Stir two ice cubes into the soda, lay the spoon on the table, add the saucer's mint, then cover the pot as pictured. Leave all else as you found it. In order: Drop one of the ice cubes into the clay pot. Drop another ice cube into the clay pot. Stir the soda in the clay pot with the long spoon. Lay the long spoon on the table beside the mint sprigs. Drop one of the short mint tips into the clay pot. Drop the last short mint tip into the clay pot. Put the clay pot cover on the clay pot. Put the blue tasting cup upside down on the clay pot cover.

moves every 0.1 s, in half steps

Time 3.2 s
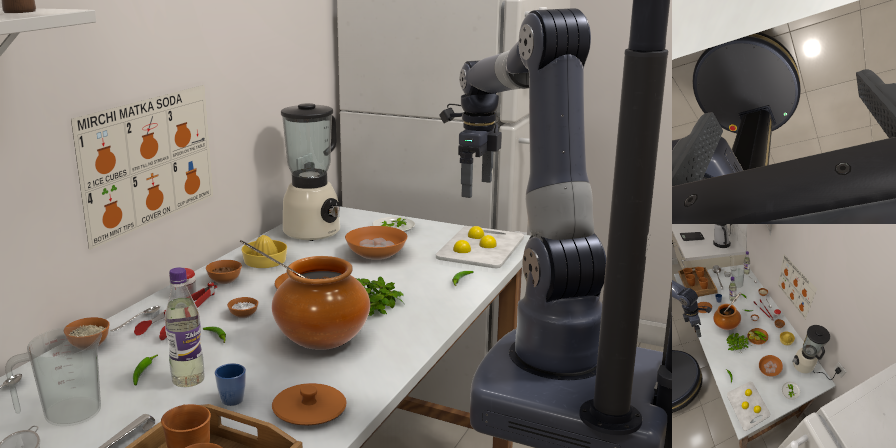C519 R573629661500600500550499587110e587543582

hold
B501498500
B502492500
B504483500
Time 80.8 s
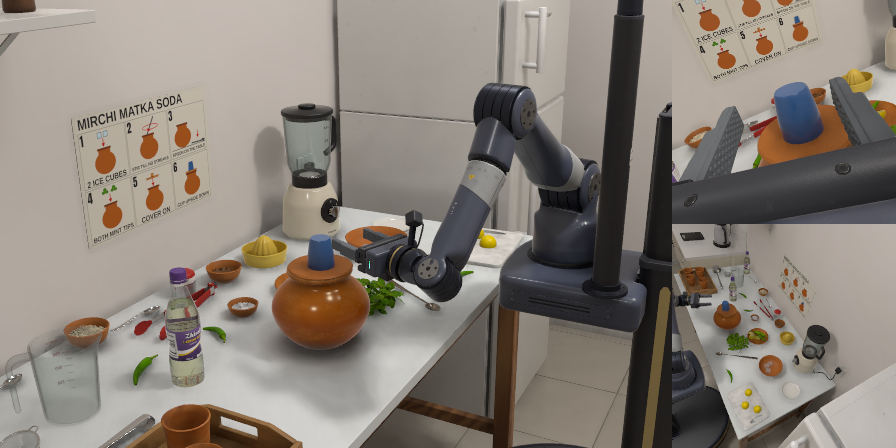C519 R503641625435494576576500565072e577579620

hold
hold
hold
hold
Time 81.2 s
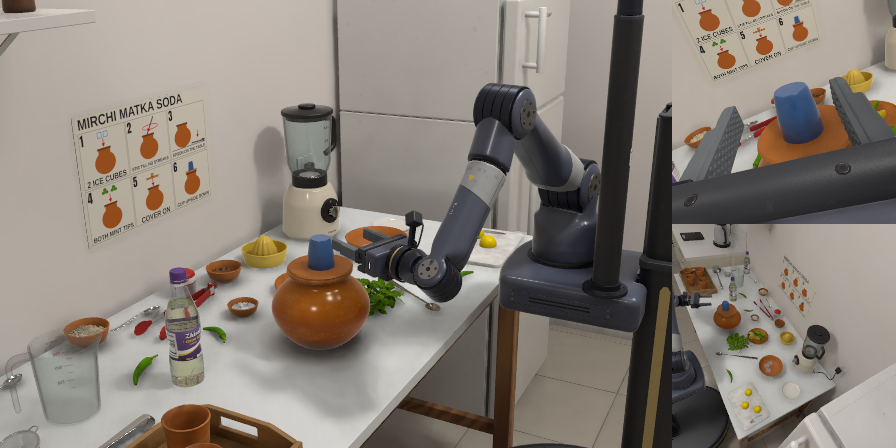C519 R503641625435494576576500565072e577579620

hold
hold
R501500502
hold
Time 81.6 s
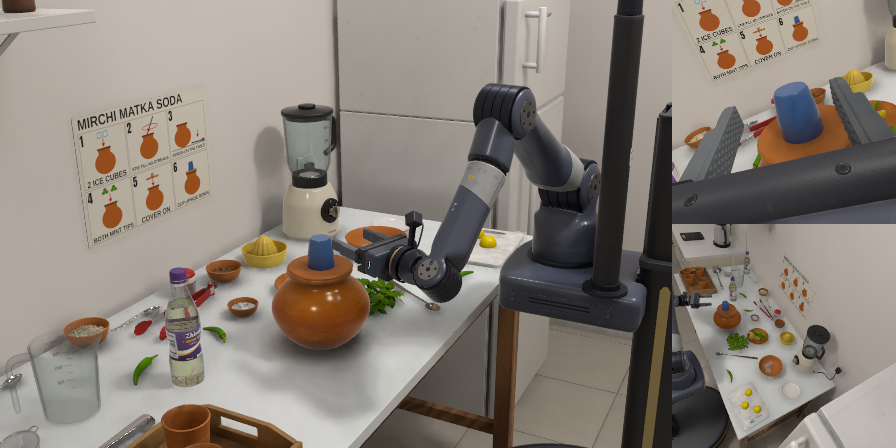C519 R503641625435494576576500565072e577579620

hold
R501498502
hold
hold
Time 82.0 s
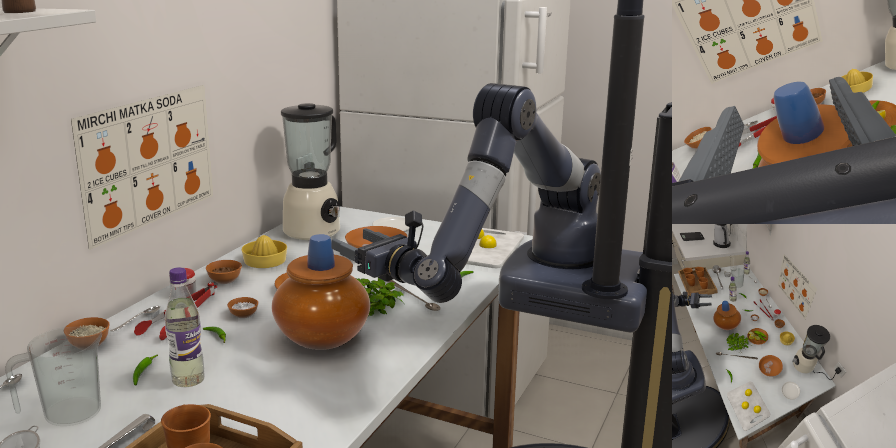C519 R503641625435494576576500565072e577579620

hold
hold
hold
hold
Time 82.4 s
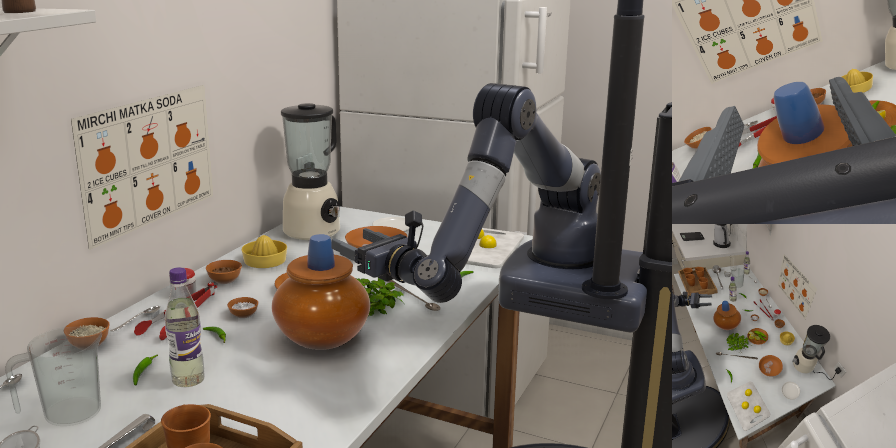C519 R503641625435494576576500565072e577579620

hold
hold
hold
hold
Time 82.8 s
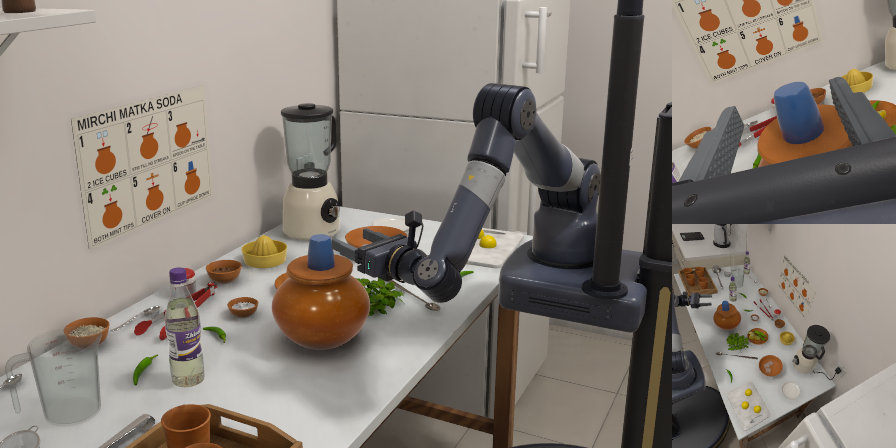C519 R503641625435494576576500565072e577579620

done
